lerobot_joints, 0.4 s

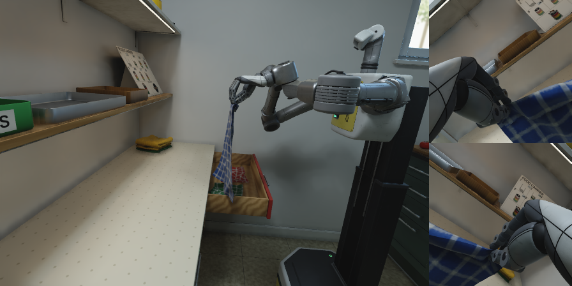R joints 46 27 -26 131 6 -107 45, 638 -158 1227, 47 0 -88, 88 0 47, 0, tips 17 40 134, 25 54 136, 6 53 135, -11 51 132. L joints 73 59 -66 134 24 -88 88, 642 126 1227, 47 -2 -88, -88 4 -47, 0, tips 17 -43 134, 26 -56 135, 6 -55 135, -11 -51 132. Torso joints 800. Base. Camera 687 1136 1313, 3 -96 -26, -100 -4 7
{"right_j1.pos": 46.5, "right_j2.pos": 26.5, "right_j3.pos": -26.0, "right_j4.pos": 131.5, "right_j5.pos": 5.6, "right_j6.pos": -106.5, "right_j7.pos": 45.0, "right_grip.pos": 0, "right_thumb_x.pos": 16.9, "right_thumb_y.pos": 40.2, "right_thumb_z.pos": 133.9, "right_index_x.pos": 24.7, "right_index_y.pos": 53.6, "right_index_z.pos": 135.6, "right_middle_x.pos": 6.4, "right_middle_y.pos": 53.2, "right_middle_z.pos": 135.1, "right_ring_x.pos": -11.1, "right_ring_y.pos": 51.1, "right_ring_z.pos": 131.6, "left_j1.pos": 72.8, "left_j2.pos": 58.7, "left_j3.pos": -66.0, "left_j4.pos": 134.3, "left_j5.pos": 24.1, "left_j6.pos": -87.8, "left_j7.pos": 88.4, "left_grip.pos": 0, "left_thumb_x.pos": 17.3, "left_thumb_y.pos": -42.9, "left_thumb_z.pos": 133.6, "left_index_x.pos": 25.7, "left_index_y.pos": -56.1, "left_index_z.pos": 135.5, "left_middle_x.pos": 6.3, "left_middle_y.pos": -55.3, "left_middle_z.pos": 135.4, "left_ring_x.pos": -11.5, "left_ring_y.pos": -51.2, "left_ring_z.pos": 131.7, "t1.pos": 799.8, "forward.pos": 0.0, "left.pos": 0.0, "turn_left.pos": 0.0}

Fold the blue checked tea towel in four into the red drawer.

{"right_j1.pos": 46.5, "right_j2.pos": 26.5, "right_j3.pos": -26.0, "right_j4.pos": 131.7, "right_j5.pos": 5.6, "right_j6.pos": -106.8, "right_j7.pos": 45.0, "right_grip.pos": 0, "right_thumb_x.pos": 17.9, "right_thumb_y.pos": 52.3, "right_thumb_z.pos": 129.9, "right_index_x.pos": 22.9, "right_index_y.pos": 46.4, "right_index_z.pos": 132.8, "right_middle_x.pos": 6.1, "right_middle_y.pos": 50.2, "right_middle_z.pos": 133.6, "right_ring_x.pos": -11.1, "right_ring_y.pos": 51.0, "right_ring_z.pos": 131.6, "left_j1.pos": 72.8, "left_j2.pos": 58.8, "left_j3.pos": -65.9, "left_j4.pos": 134.6, "left_j5.pos": 24.2, "left_j6.pos": -87.8, "left_j7.pos": 88.5, "left_grip.pos": 0, "left_thumb_x.pos": 18.4, "left_thumb_y.pos": -52.1, "left_thumb_z.pos": 130.6, "left_index_x.pos": 23.8, "left_index_y.pos": -48.9, "left_index_z.pos": 132.7, "left_middle_x.pos": 6.1, "left_middle_y.pos": -52.0, "left_middle_z.pos": 133.9, "left_ring_x.pos": -11.5, "left_ring_y.pos": -52.1, "left_ring_z.pos": 131.7, "t1.pos": 799.9, "forward.pos": 0.2, "left.pos": 0.2, "turn_left.pos": 0.0}
